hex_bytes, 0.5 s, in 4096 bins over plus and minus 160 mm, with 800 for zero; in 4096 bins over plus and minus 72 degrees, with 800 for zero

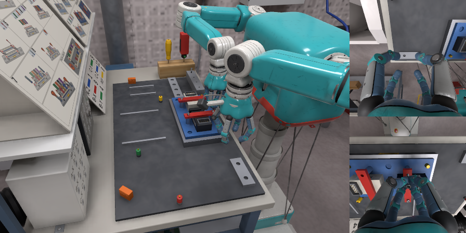R 148 517 773, -1 100 -4, -55 -4 -83, 0, tips 0 -5 123, 7 0 123, 0 7 123, -6 0 124. L 153 437 512, 0 100 1, -84 0 55, 45, tips 0 29 123, 29 0 123, 0 -29 123, -29 0 123. Base. Camera 636, 0 60 80, 100 -1 0

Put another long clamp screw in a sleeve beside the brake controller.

8017FA89C800800800FFF8007F28028008008008008008007FF80D7F4800800800800800800A5B800800800800800800800800800800800800800800800
